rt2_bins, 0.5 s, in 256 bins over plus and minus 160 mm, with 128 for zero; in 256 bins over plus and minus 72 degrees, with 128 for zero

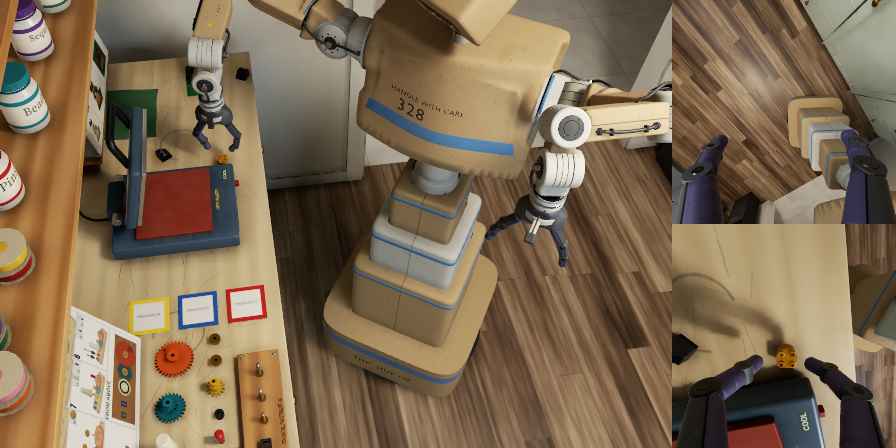R 218 -535 57, 0 0 -100, -32 95 0, 47, tips 0 -32 146, 0 32 147. L 352 278 272, 0 0 -100, 0 -100 0, 126, tips 0 75 146, 0 -74 147. Base. Camera 1201 251 1356, -55 -25 -80, -43 90 1

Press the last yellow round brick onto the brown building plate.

0 132 132 123 128 129 129 158 128 128 128 128 128 128 128 128 128 128 128 128 0 128 128 128 128 128 128 128 128 128
